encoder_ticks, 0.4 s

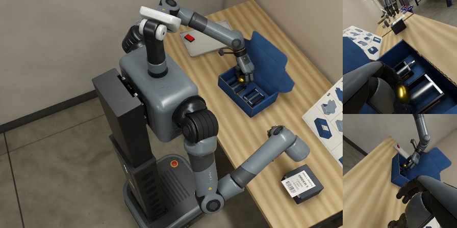R joints -17 29 20 131 73 -91 -60, 392 -321 951, 16 3 -99, 36 93 9, 50, tips 17 14 124, 27 80 125, 6 80 125, -16 80 121. L joints 62 48 -80 87 110 -43 -54, 558 71 858, -2 -2 -100, -4 100 -2, 38, tips 17 -18 124, 26 -73 125, 6 -73 124, -14 -43 57. Torso joints 726. Base. Camera -283 -660 2219, 27 47 -84, 83 -55 -5
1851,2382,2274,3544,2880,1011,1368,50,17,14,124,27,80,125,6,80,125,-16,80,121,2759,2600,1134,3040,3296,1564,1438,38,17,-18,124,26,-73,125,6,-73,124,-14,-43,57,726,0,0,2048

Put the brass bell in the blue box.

1851,2382,2275,3543,2881,1011,1367,50,17,13,124,27,80,125,6,80,125,-16,80,121,2753,2584,1123,3017,3302,1576,1420,24,18,-29,122,25,-67,124,6,-69,123,-13,-43,57,726,0,0,2048
